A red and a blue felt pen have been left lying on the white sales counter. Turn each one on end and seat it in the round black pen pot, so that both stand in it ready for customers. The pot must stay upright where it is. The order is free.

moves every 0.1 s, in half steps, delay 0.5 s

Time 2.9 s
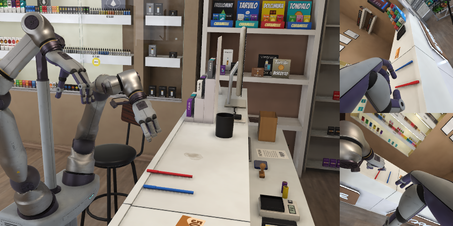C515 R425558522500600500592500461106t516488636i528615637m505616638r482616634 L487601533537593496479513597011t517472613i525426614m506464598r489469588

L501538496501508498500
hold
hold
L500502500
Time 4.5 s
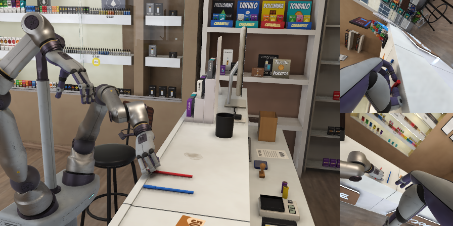C515 R425558522500600500592500461106t516488636i528615637m506616638r482616634 L489626524546588487508511599000t517466612i524435614m506464599r489469588

L501506504t501498498i500503497m500501496r500501496
L505500505t501496497i500505496m500502495r500502495
L510488507498500501500m500502495r500501495
L520470513494496502500m500502495r500501495
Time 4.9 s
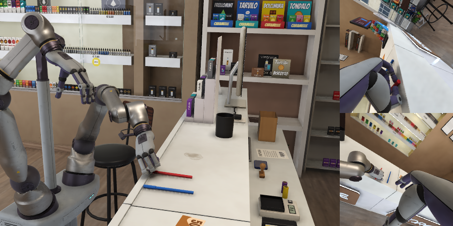C515 R425558522500600500592500461106t516488636i528615637m505616638r482616634 L489626523546588487508511599000t517462613i524439615m505464599r489469588

L526458520491490507500t500499499i500503499m500502495r500501495
L531452522488484510500m500502495r500501495
L535448530484480511500m500501495r500501495
L540442539481476514500r500500497
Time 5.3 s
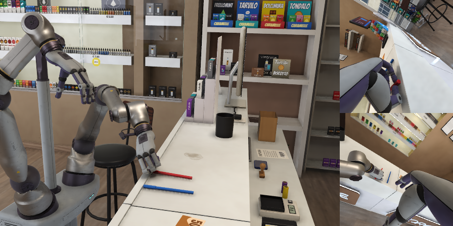C515 R425558522500600500592500461106t516488636i528615637m506616638r482616634 L490626524546588487508511599000t517461613i524439614m505465594r489471584

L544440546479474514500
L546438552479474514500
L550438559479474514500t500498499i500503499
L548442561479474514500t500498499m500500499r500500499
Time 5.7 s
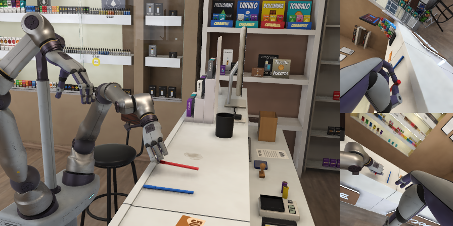C515 R425558522500600500592500461106t516488636i528615637m506616638r482616634 L497615529542589483496520598000t517461613i524439615m506468588r489472577

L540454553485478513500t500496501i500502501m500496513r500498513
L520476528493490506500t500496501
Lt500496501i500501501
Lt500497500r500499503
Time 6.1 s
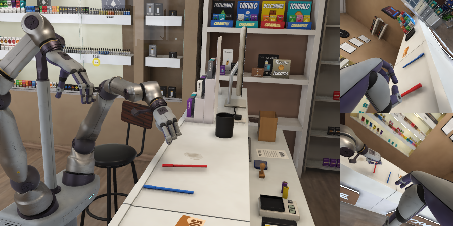C515 R425558522500600500592500461106t516488636i528615637m506616638r482616634 L505603539536590477476532592000t517460612i524442613m505468586r489472576

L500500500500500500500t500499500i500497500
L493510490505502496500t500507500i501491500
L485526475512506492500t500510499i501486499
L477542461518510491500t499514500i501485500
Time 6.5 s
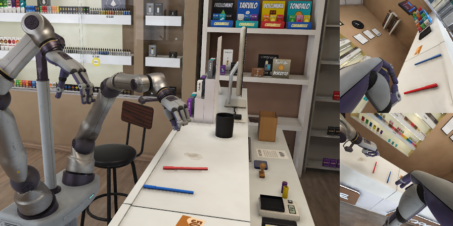C515 R425558522500600500592500461106t516488636i528615637m505616638r482616634 L512595548532591473463539585000t517457613i524444614m506464597r489470587

L474548460521512488500t500510500
L474552458525514487500t500507501
L477554461525514487500t501503500i500499500
L481554470521512488500
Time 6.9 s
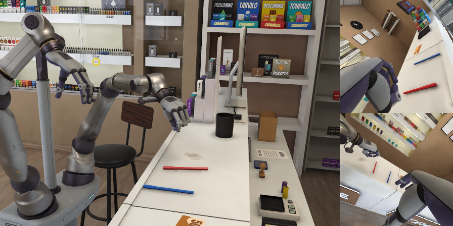C515 R425558522500600500592500461106t516488636i528615637m505616638r482616634 L511597546534591475465537586000t517459613i524438614m506464598r489470588

L483552478520512488500
L490546486516510489500
L495542491512506492500
L497526497
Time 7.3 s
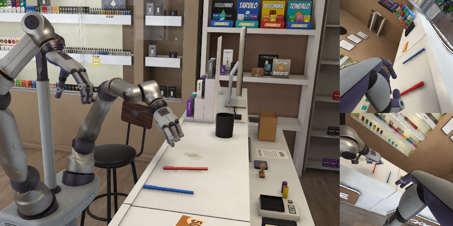C515 R425558522500600500592500460106t516488636i528615637m505616638r482616634 L506607538540591487476524594010t517471613i525426615m505464599r489470588

L498510499502502499500
hold
hold
L502512499t500499500i500501500
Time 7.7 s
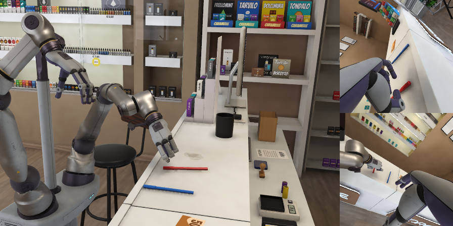C515 R425558522500600500592500461106t516488636i528615637m506616638r482616634 L503618534547588496485512598011t518472613i525426614m505464599r489470588

L502522499t500495500i500505500
L502524499
L500520500i500505500
L500516500t500498500i500505500
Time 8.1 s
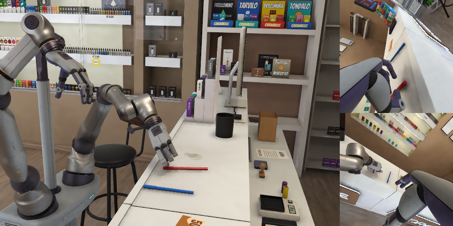C515 R425558522500600500592500461106t516488636i528615637m505616638r482616634 L503621533548588497487510599011t518472613i525426614m505464599r489470588

L500508500t500498500i500505500
Li500505500
Lt500497500i500505500
Lt500497500i500505500
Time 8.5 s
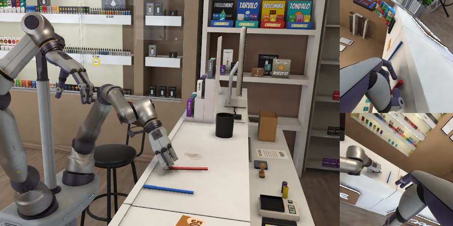C515 R425558522500600500592500461106t516488636i528615637m505616638r482616634 L503625533548588498487510599005t518468613i525430614m505464599r489470588

Lt500496500i500504501
Lt500496500i500504501
Lt500500499i500500499m500500499r500500499
L502504501500498500500t500498498i500502498m500502496r500501496
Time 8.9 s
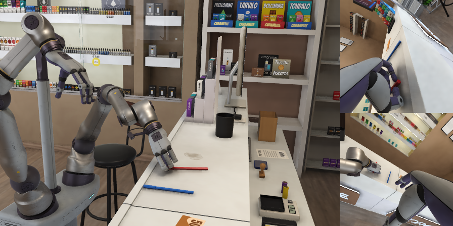C515 R425558522500600500592500461106t516488636i528615637m505616638r482616634 L503626533548588497487510599000t518465613i524436614m506464599r489470588

L505498505t501496497i500503497m500502495r500502495
L510486506498498501500m500502495r500501495
L517470510494496502500i499504499m500502495r500501495
L523458516493492504500t500499498i500503499m500502495r500501495
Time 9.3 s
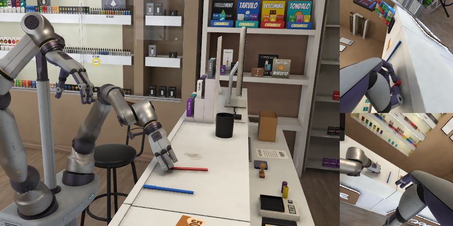C515 R425558522500600500592500461106t516488636i528615637m505616638r482616634 L503626533548588497487511599000t517463614i524440614m506464599r489470588

L529450523488486508500i500502500m500502495r500501495
L533446528482482509500m500501495r500501496
L538440539480478510500r500500497
L542436546478478510500i500503499
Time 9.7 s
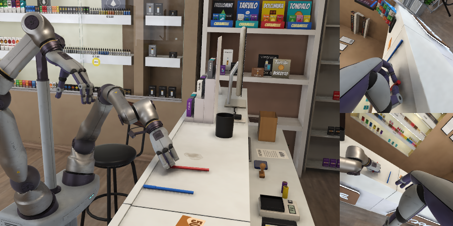C515 R425558522500600500592500461106t516488636i528615637m506616638r482616634 L505624534547588497485512598000t518461613i524440613m506466593r489471583

L544434554476476511500
L543436558476476511500
L543436563476476511500
L545436571477476513500
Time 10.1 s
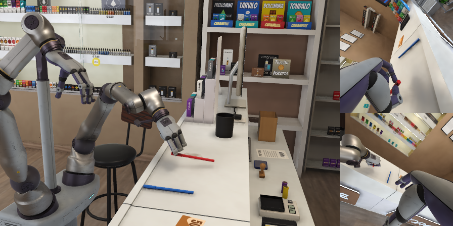C515 R425558522500600500592500461106t516488636i528615637m505616638r482616634 L511613539543590492473521594000t518462613i524439614m506468587r489472577

L546440574477476513500
L544446575478476510500
L545450579478476510500
L544452583476476511500
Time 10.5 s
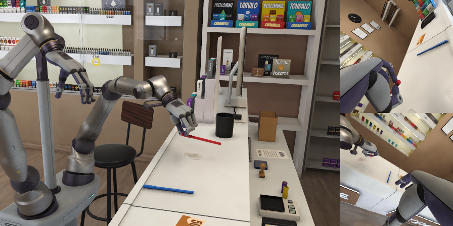C515 R425558522500600500592500461106t516488636i528615637m506616638r482616634 L520598551537591483455534582000t518462613i524440614m506468586r489472576

L543456586476476511500
L541460588476474511500
L541468588479476512500
L542472592477476513500t499499499i500503498
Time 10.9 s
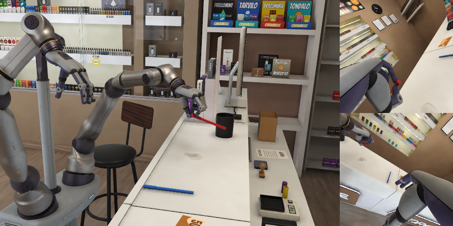C515 R425558522500600500592500461106t516488636i528615637m505616638r482616634 L531584570532590471435543562000t518462613i524440614m505468586r489472576

L540480591476476511500
L538486591478476510500
L534494584480476510500i500502499
L530500577480478510500
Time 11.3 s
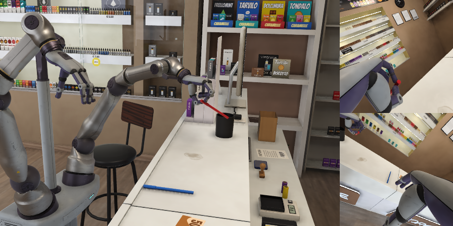C515 R425558522500600500592500461106t516488636i528615637m505616638r482616634 L539576587531587462423547543000t518462613i524440614m506468586r489472576

L523502566484482509500
L518508551488488508500
L513506530
L505500509498498501500
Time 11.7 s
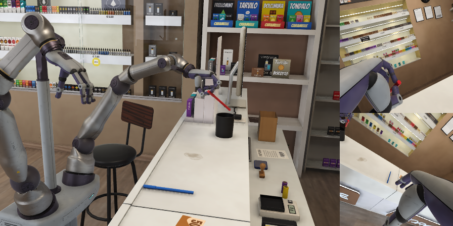C515 R425558522500600500592500461106t516488636i528615637m505616638r482616634 L548572606531582452413545520000t517462613i524440613m505468586r489472576

hold
hold
L500510494495494505500
L503522489489488511500
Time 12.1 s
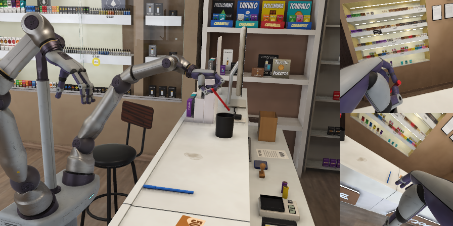C515 R425558522500600500592500461106t516488636i528615637m506616638r482616634 L553573619532578446409541505000t517462613i524440613m505468586r489472576

L508530492486486516500
L516536498483484519500
L523542502481482522500
L527542509481482522500
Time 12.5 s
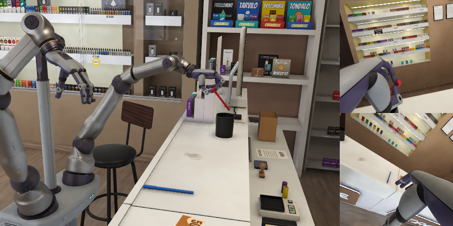C515 R425558522500600500592500461106t516488636i528615637m505616638r482616634 L553573619532578446409540504000t517462613i524440613m505468586r489472576

L526542511481484522500
L524540512483484519500
L522534512487486514500
L515528510491492511500
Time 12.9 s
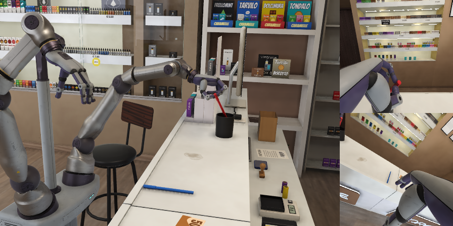C515 R425558522500600500592500461106t516488636i528615637m506616638r482616634 L555580618528575440404527489000t517462613i524440613m506468586r489472576

L508522506495496505500
L502520501499498502500
hold
L500504500
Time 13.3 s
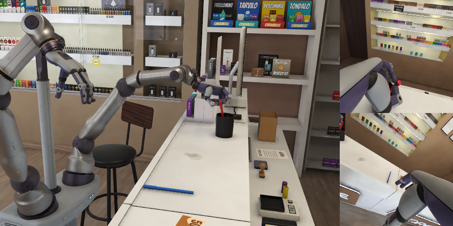C515 R425558522500600500592500461106t516488636i528615637m505616638r482616634 L562590620525570433404509473000t517462613i524440613m505468586r489472576

hold
hold
L500498500t500499499i500501499
L501498502t501500500i500500499
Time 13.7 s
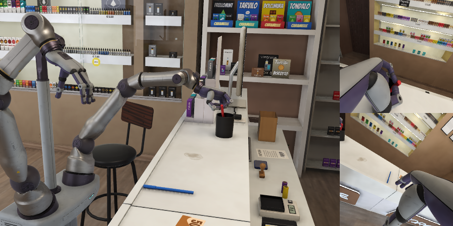C515 R425558522500600500592500461106t516488636i528615637m506616638r482616634 L563594621524569431404505471000t517462613i524440613m505468586r489472576

Lt500501500i500499500
Lt500502500i500498500
Lt499503500i500497500
Lt500503500i501496500m500500501r500500501
Lt500508500i501490501m500498506r500499506
Lt500508501i501489501m500497509r500498509
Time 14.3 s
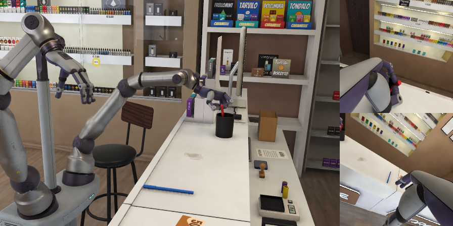C515 R425558522500600500592500461106t516488636i528615637m506616638r482616634 L563593621524569432404505471000t517462613i524440613m505468586r489472576

L497496503t500505501m500497509r500498509
L492482508503504497500t500501499m500498506r500499506
L486470510507508494500t500500499m500499504r500499504
L479468500511512489500m500499502
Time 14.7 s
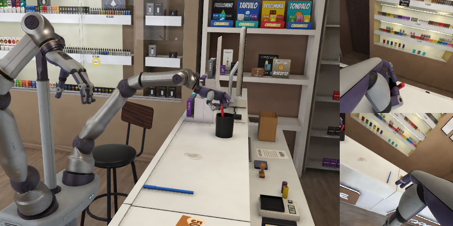C515 R425558522500600500592500461106t516488636i528615637m505616638r482616634 L563593621524569432404505471000t517465613i524437613m505468586r489472576

L473472487517518485500
L470478475520522484500
L467482466522524481500
L465486458520522482500
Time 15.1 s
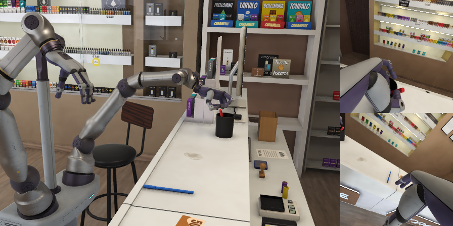C515 R425558522500600500592500461106t516488636i528615637m505616638r482616634 L562592622524569432404506472010t517472614i525426614m505465596r489470586

L463490450520522482500
L459490443522524481500
L455494436522524481500
L455496429520522482500m500500501
